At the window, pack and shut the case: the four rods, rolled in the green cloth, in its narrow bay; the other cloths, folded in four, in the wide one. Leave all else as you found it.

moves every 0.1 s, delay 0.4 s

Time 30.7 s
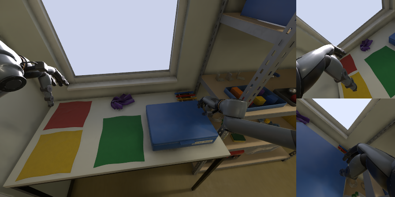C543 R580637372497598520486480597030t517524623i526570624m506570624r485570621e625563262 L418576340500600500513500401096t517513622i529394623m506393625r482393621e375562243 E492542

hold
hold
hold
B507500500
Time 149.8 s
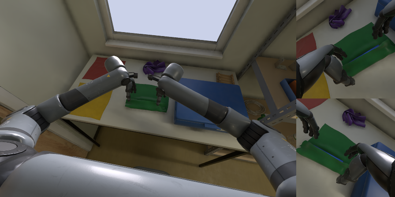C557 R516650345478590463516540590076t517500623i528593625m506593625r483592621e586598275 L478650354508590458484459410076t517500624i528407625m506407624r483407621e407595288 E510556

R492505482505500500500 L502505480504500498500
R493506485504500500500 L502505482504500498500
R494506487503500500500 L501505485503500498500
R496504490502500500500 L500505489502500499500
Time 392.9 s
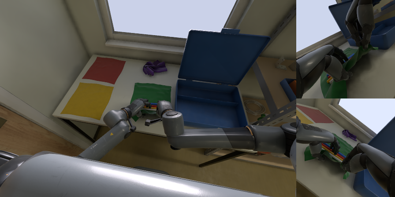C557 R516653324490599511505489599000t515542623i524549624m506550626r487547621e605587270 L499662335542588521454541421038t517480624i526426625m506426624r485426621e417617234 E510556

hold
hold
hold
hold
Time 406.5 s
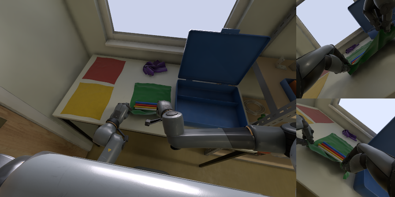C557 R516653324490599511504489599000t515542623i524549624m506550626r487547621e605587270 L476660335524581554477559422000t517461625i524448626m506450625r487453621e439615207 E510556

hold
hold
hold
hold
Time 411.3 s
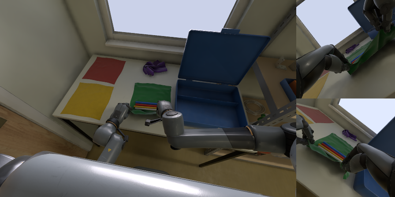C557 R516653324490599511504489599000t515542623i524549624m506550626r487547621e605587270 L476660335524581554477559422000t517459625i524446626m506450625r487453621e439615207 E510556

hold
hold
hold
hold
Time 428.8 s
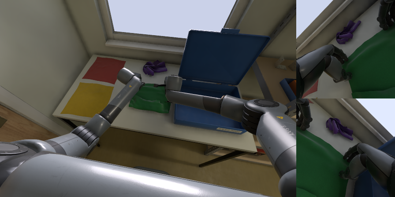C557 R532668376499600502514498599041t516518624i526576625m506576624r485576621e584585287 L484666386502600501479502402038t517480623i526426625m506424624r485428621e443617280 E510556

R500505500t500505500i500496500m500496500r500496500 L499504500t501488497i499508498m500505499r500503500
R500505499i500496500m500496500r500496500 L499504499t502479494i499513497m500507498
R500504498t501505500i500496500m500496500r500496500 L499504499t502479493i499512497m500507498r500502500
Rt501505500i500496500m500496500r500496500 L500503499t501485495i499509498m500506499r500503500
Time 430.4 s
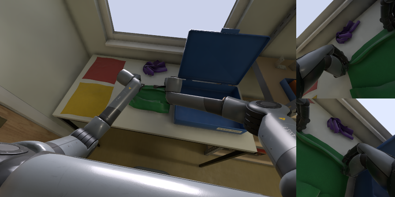C557 R532668374498600502514498599014t516530623i525561625m506561624r486561621e586585286 L484666384502600502479502402000t518455619i525441623m506442622r487443621e442618277 E510556

Rt501505500i500495500m500495500r500496500 L499506500i499514495m500504499r500502500
Rt501506500i499495500m500495500r500496500 Lt502486494
Rt500507500i500494499m500495500r500496500 L499505500m500505499
Rt500507500m500495500r500496500
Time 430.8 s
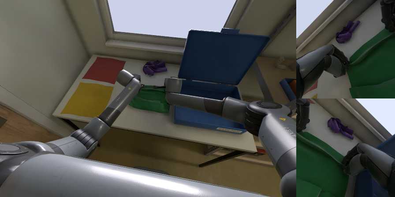C556 R532668373498600502514498599005t516534624i524556625m506556625r487557621e586586286 L484666383502600502479502402000t517455619i525441624m506443623r487444621e442618277 E510556

Rt501509497i499494498m500498499r500495500 Lm500505498
Rt503520492i499487495m500495497 Lt502485494i499515495r500501500
Rt504530487i498481492m500492495
Rt505532487i498481492m500491496
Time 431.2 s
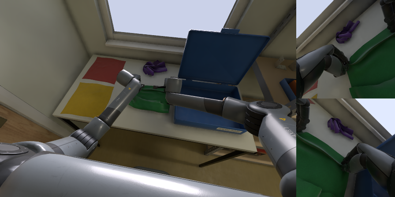C556 R531667374498600502514498599000t516537625i524552625m506550625r487552621e586586286 L484666383502600502479502402000t517455620i525441624m506444623r487446621e442618277 E510556

Lt503484493i499515494m500505498r500501500
Rt506530487 Li499516494m500506498
hold
hold
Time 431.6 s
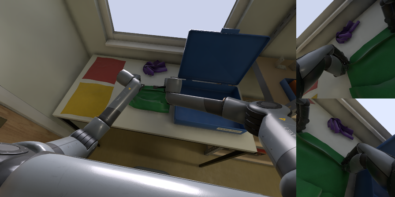C556 R531668374498600502514498599000t514539624i524551625m506548624r487548621e586586286 L484666383502600502479502402000t517455620i525442625m506444623r487447621e442618277 E510556

Lr500501500
R501503500499501500500 L499505500t503483493
R501501500 L499503500
R501498499 L498500499
R501495498 L498496498t503483492i499517493
R500491497 L499492497m500507497
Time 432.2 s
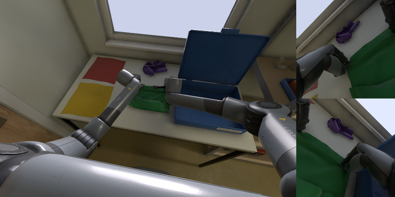C556 R532668374499600503514498599000t514540624i524548624m506548625r487547621e586586286 L484666383502600502479502402000t517456621i524442625m506444624r487448621e442618277 E510556

R500488495 L499488496r500501500
R499488494 L499487494500500499500
R498488493501500500500 L498488493
R499490493 L498489493501501499500
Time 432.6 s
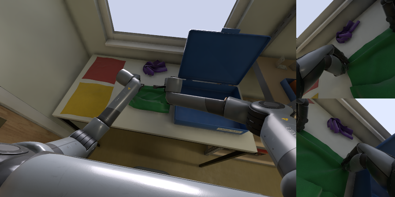C557 R532666372499600502515499599000t514541624i524548624m506548625r487547621e587585285 L484665382502600501479501402000t517455621i525441625m506444624r487449621e442618275 E510556

R499492492501499501500 L499491493502501499500
R499494493502499501500 L499494493502501499500
R499496495502499500500 L499495495501501499500
R500498497 L499497497
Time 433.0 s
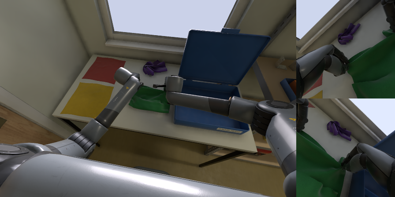C557 R531661370499600503515497599000t514541624i524548624m506549625r487547621e590583285 L483660379503600501479502402000t517455621i525441625m506444624r487449621e440619274 E510556

hold
hold
hold
R499499498 L500498499
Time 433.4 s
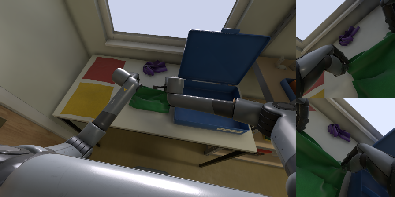C557 R531658367498600505513495599000t514541624i524547624m506549625r487547621e593583283 L483657377504600503477504403000t517455621i525441625m506444624r487449621e438620271 E510556

R499497497500499501500 L500496497
R499496495501499501500 L499495496501500499500
R499495494501499501500 L499493494501501499500
R499494492501499501500e507495498 L499492493501501499500
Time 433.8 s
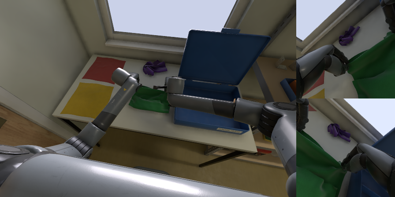C557 R531658367498600505513495599000t514541624i524548624m506549625r487547621e594583283 L483657376504600503477504403000t517455621i525441625m506444624r487449621e438620270 E510556

R499493492501499501500 L499491492
R498493491 L499491491500501499500
R498494490500499501500 L498491490501501499500
R499494490 L498492490
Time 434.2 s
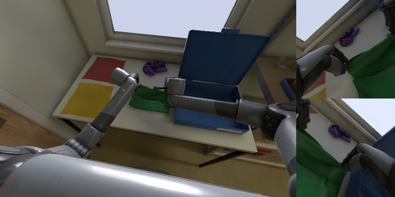C557 R530656365496600506512495599000t514541624i524547624m506549625r487547621e595583282 L483654375505600504476506403000t517455621i525441625m506444624r487449621e437620269 E510556

R498495490501500500500 L499492490
R498495490 L499493489
R499495490 L498493489501500500500
R498494490501500500500 L498494489
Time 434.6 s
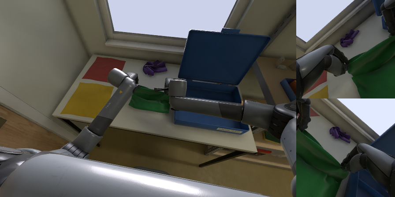C557 R529654361495600507511494599000t514541624i523547624m506549625r487547621e599581280 L482650371507600506476507403000t517455621i525441625m506444624r487449621e436621265 E510556

R498495490 L498494489
R499496490 L498495488
R498497489 L498496488500500499500
R498499489 L498498488501500499500
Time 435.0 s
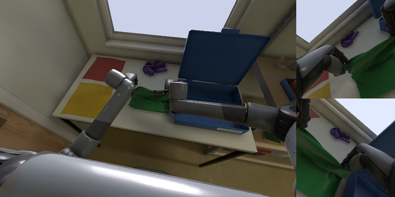C557 R529651356495600508511493599000t514541624i523547624m506549625r487547621e601581278 L481647366507600507476508403000t517455621i525441625m506444624r487449621e434622261 E510556

R498500489501500500500e503499498 L497500487
R498501488 L498502487
R498502489501500500500 L498503488
R498503489 L498504488501500500500
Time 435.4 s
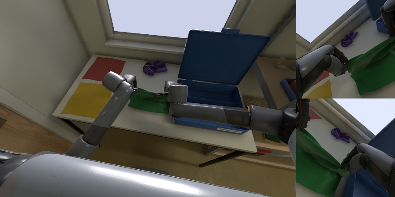C557 R528650353495600509511492599000t514541624i523547624m506549625r487547621e603581277 L480645362507599507476509403000t517455621i525441625m506444624r487449621e433622257 E510556

R498503489 L498503488
R498503489 L498504487
R498503489501500500500 L498505488
R498505490 L498506489
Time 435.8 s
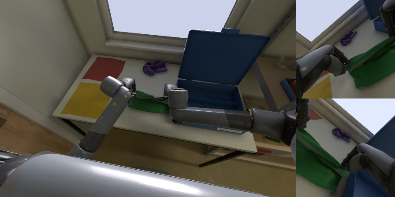C557 R527650347495599510511490599000t513541624i523547624m506549625r487547621e604581275 L479646356508599508476510403000t517455621i525441625m506444624r487449621e432623251 E510556

R498506490 L498507489
R498506490 L498507490
R498506491 L499508490
R499507492 L499508491
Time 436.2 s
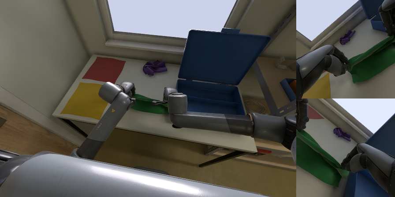C557 R526651343495599511511489599000t513541624i523547624m506549625r487547621e605583273 L478648351508599509476511404000t517455621i525441625m506444624r487449621e431623245 E510556

R499506493 L499507493
R499504496 L499505495
R500504497e499499501 L499504497
hold
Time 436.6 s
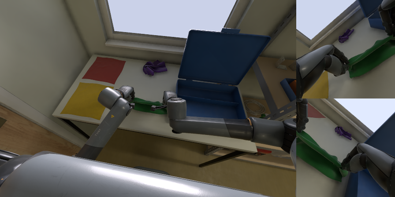C557 R525654339495599511511490599000t513541624i523547624m506549625r487547621e605585271 L478651346508599509476510404000t517455621i525441625m506444624r487449621e430622240 E510556

hold
hold
L500500500
hold
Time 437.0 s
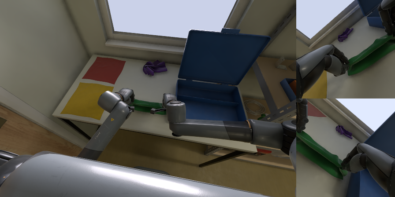C557 R525656337495599511511489599000t513541624i523547624m506549625r487547621e605586271 L477653344508599509476510404000t517455621i525441625m506444624r487449621e429622237 E510556

hold
hold
hold
hold
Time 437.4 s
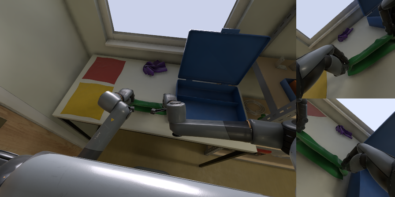C557 R525656337495599511511490599000t513541624i523547624m506549625r487547621e605586271 L477654344508599509476510404000t517455621i525441625m506444624r487449621e429622237 E510556

hold
hold
hold
hold
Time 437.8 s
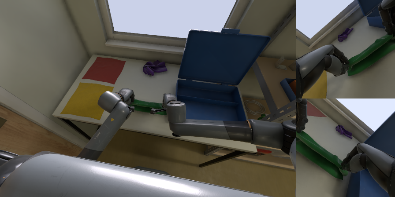C557 R525656337495599511511490599000t513541624i523547624m506549625r487547621e605586271 L477654344508599509476510404000t517455621i525441625m506444624r487449621e429622237 E510556

hold
hold
R499500499 L500501499
L500501498
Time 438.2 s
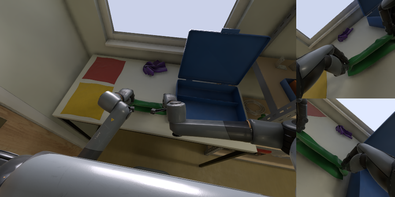C557 R525656337495599511511490599000t513541624i523547624m506549625r487547621e605586271 L477654344508599509476510404000t517455621i525441625m506444624r487449621e429622237 E510556

R500501498 L499502497
R500502497500500499500 L499502496
R499503496 L499503495
R499503496 L499503495
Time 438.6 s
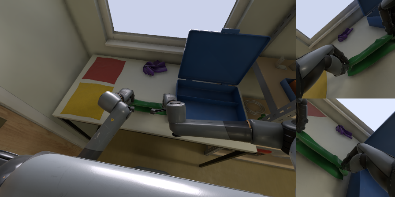C557 R525656337495599511511490599000t513541624i523547624m506549625r487547621e605586271 L477654344508599509476510404000t517455621i525441625m506444624r487449621e429622237 E510556

R500503497 L499503496
R500502497 L499503496
R500503496 L499504495
R499503496 L499504495
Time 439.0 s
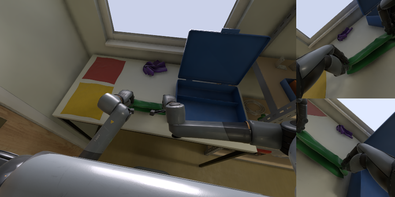C557 R525657335496599511511489599000t513541624i523547624m506549625r487547621e604587271 L477655342508599509476510404000t517455621i525441625m506444624r487449621e429622235 E510556

R499503496 L499504495
R500502496 L500503496
R500502497 L500504496
R500503497 L499504495
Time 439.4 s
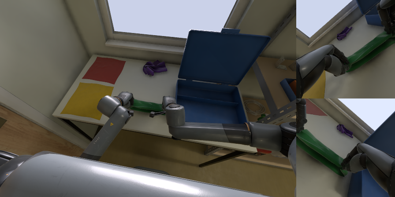C557 R525658334496599511511490599000t513541624i523547624m506549625r487547621e604587270 L476656340508599509476510404000t517455621i525441625m506444624r487449621e429621233 E510556

R499503496 L499504495
R499503496 L499503496
R499503496 L499504496
R500503497 L499504496
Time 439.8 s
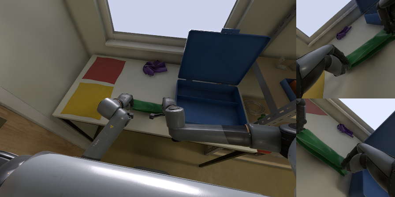C557 R524659332496599511511489599000t513541624i523547624m506549625r487547621e604588269 L476658339508599509476510404000t517455621i525441625m506444624r487449621e429621231 E510556

R500503497 L499504496
R499503497 L499504496
R499502497 L500504496
R500502497 L500504496
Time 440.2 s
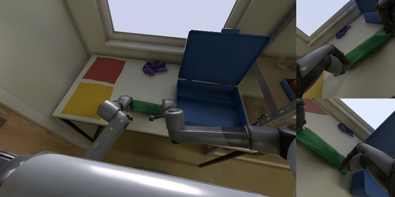C557 R524661331496599511511489599000t513541624i523547624m506549625r487547621e604589269 L476660337508599509476510404000t517455621i525441625m506444624r487449621e428620229 E510556

R500502497 L499503497
L499502498
hold
hold
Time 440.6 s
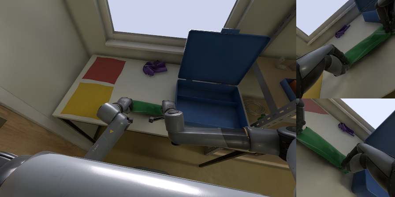C557 R524662330496599511511489599000t513541624i523547624m506549625r487547621e604590268 L476661335508599509476510404000t517455621i525441625m506444624r487449621e428620227 E510556

L500500500
hold
R500500499
hold
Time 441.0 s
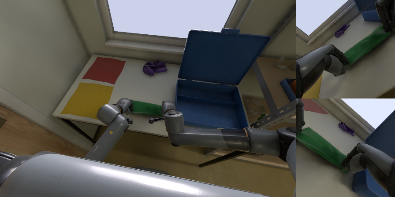C557 R524662329496599511511489599000t513541624i523547624m506549625r487547621e604590268 L475662334508599509476510404000t517455621i525441625m506444624r487449621e428620226 E510556

hold
hold
hold
hold
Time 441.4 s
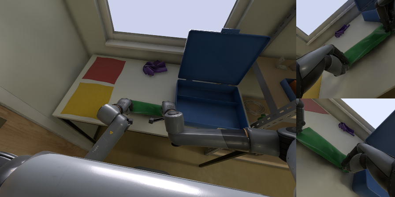C557 R524662329496599511511489599000t513541624i523547624m506549625r487547621e604590268 L475662334508599509476510404000t517455621i525441625m506444624r487449621e428620226 E510556

R500499500 L500498500
R500497501 L500496500
R500495501 L500493501
R500493501 L500491502
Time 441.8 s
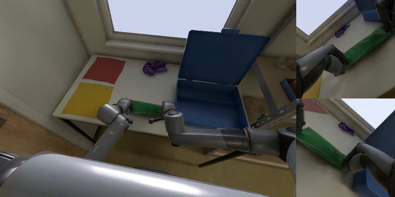C557 R524662329496599511511489599000t513541624i523547624m506549625r487547621e604590267 L475662334508599509476510404000t517455621i525441625m506444624r487449621e428620226 E510556

R501492502e502494504 L501489503500501500500
R501491503 L501488504
R500491503 L501488505
R500491503 L501488505
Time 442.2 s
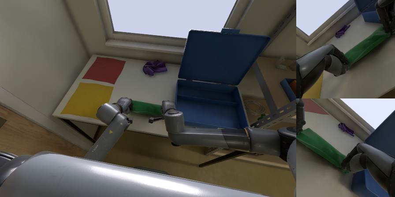C557 R524661329496599511511489599000t513541624i523547624m506549625r487547621e604590268 L475660335508599509476510404000t517455621i525441625m506444624r487449621e428620226 E510556

R501492504 L502488505
R501492504 L501489506
R500492505501500500500 L501489507501500500500
R501492506502500500500 L501489508502500500500
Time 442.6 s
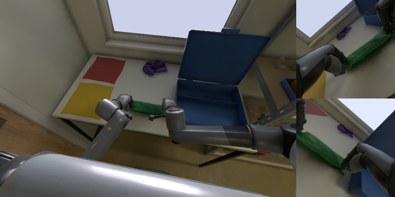C557 R524657330496599511511489599000t513541624i523547624m506549625r487547621e605588269 L476655337508599509475510404000t517455621i525441625m506444624r487449621e428620228 E510556

R501493506502500500500 L502490508
R501494506502500499500 L502490509502500500500
R502495507 L502492509
R502495507502500500500 L502493510502500499500
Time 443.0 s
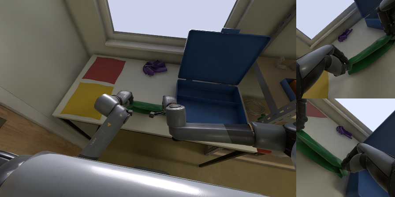C557 R524654332496599512511489599000t513541624i523547624m506549625r487547621e606586269 L476650339508599509475511404000t517455621i525441625m506444624r487449621e428621232 E510556

R501495508 L502493511502500499500
R501496508502500500500 L501494511
R501496507 L501495510502500500500
R501497506501500500500e500495504 L502497509
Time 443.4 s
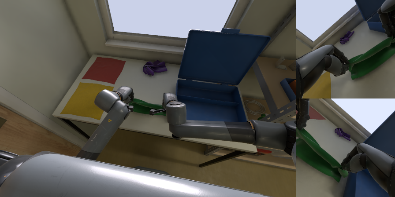C557 R525651335497599514511486598000t513541624i523547624m506549625r487547621e606585270 L477646343508599512475514404000t517455621i525441625m506444624r487449621e428622236 E510556

R501498505 L502498507
R501499503 L501498505501500499500
hold
R500499501501500500500
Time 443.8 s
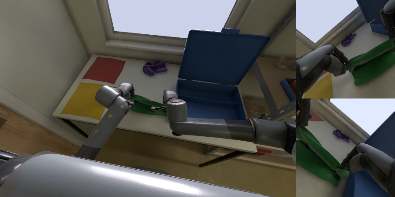C557 R525649339497599517510484598000t513541624i523547624m506549625r487547621e606585271 L478644348509599515475516405000t517455621i525441625m506444624r487449621e429622239 E510556

hold
hold
hold
R500500499
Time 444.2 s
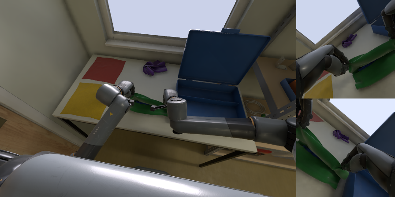C557 R526649340497599517510483598000t513541624i523547624m506549625r487547621e606584272 L478643350510598515475517405000t517455621i525442625m506444624r487449621e430622241 E510556

R500499499 L500499499
R500498498 L499498498
R500497498 L499497498
R500497498 L500496498
R500497498 L500496497
R500496498 L500496497
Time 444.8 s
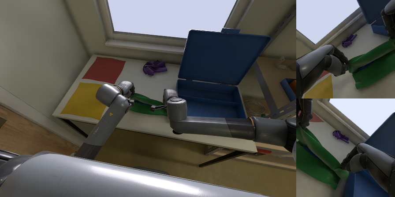C557 R526649340497598518510483598000t513541624i523547624m506549625r487547621e606584272 L478643350510598516475517405000t517455621i525442625m506444624r487449621e430622241 E510556

R499496498 L499496497
R499497498 L499496497
R499497498 L500497498
L500498499
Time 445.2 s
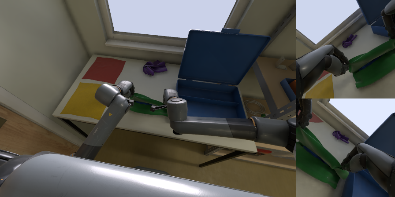C557 R526648339497598518510483598000t513541624i523547624m506549625r487547621e606583271 L478642349510598516475517405000t517455621i525441625m506444624r487449621e429622240 E510556

R500498499 L500498499
hold
hold
hold
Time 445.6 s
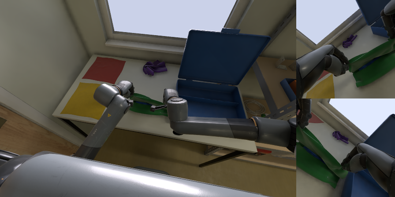C557 R525646338497598518510483598000t513541624i523547624m506549626r487547621e606583271 L478640347510598516475517405000t517455621i525441625m506444624r487449621e429622240 E510556

hold
hold
hold
hold
